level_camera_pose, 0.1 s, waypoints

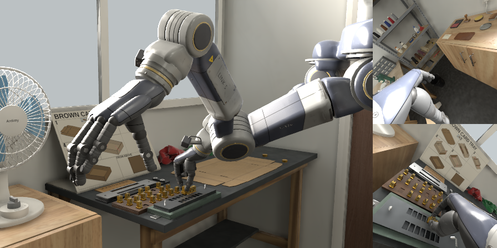R -4 353 1129, -2 100 2, -71 -3 70, 1, tips 15 35 124, 16 56 125, 7 45 63, -10 43 56, -22 42 51. L -106 143 541, 0 100 0, 85 0 52, 96, tips 15 12 123, 21 -106 124, 4 -106 125, -13 -107 122, -28 -104 102. Base. Camera 406, 0 13 99, 100 -1 0
R499588532498600502429497570001t500500500i500500500m500500500r500500500l500500500 L474536385500600500585500552096t500500500i500500500m500500500r500500500l500500500 B500500500

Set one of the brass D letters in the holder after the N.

Rt502511497i502490496 L473536385500600500585500552096
